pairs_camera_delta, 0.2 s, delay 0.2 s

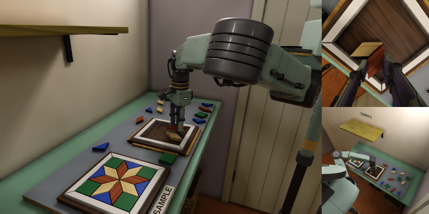R 67 68 775, -1 93 37, -38 -34 86, 30. Base. Camera 1164, 2 -93 -37

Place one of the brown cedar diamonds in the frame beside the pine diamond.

position x=+0 y=+4 z=+2 rotation rx=+0.0 ry=-0.3 rz=-0.2 grip=-8
